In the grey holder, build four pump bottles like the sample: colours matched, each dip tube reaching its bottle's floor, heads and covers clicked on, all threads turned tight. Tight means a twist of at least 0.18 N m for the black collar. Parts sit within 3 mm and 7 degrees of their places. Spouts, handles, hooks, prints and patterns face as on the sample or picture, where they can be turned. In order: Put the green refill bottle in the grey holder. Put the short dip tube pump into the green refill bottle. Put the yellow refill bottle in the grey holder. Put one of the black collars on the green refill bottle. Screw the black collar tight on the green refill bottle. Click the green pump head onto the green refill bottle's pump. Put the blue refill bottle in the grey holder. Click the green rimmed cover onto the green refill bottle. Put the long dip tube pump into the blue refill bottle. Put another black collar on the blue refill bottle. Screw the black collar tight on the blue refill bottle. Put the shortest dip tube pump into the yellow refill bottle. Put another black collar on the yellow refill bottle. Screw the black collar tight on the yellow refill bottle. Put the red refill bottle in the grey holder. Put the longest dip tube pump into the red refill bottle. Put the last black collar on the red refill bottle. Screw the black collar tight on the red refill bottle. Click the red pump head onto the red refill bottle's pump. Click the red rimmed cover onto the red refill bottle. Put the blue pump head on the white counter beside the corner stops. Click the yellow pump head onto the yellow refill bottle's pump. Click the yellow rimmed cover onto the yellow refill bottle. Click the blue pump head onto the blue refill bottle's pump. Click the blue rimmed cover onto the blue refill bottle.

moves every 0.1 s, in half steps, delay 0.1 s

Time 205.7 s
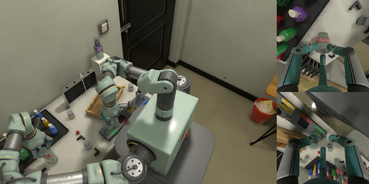C550 R464718388500600500452500413039t500472647i524513647m477514646e466685452 L382727354500600500584500554028t500520647i520489647m481489646e406654288

Lt500495500i496503500m504502500
Lt500495500i496503500m504502500
Lt500495500i496503500m504503500
Lt500498499i497502499m503502499
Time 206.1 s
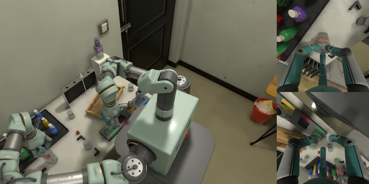C550 R464717388500600500452500412039t500472647i524513647m477514646e466685452 L382727354500600500584500554019t500515647i516491647m484491647e406654288

Lt500493496i491505495m509506495
Lt500489494i485508491m515509491
Lt500487493i484509490m516509490
hold
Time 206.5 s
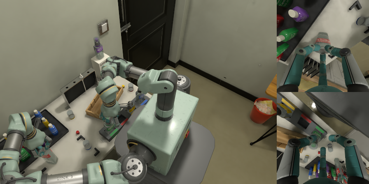C550 R464718388500600500452500413039t500472647i524513647m477514646e466685452 L382727354500600500584500554016t500514646i514492646m485492646e406654288

hold
R494482516
R480466536 L503494501
R458454567 L503478503
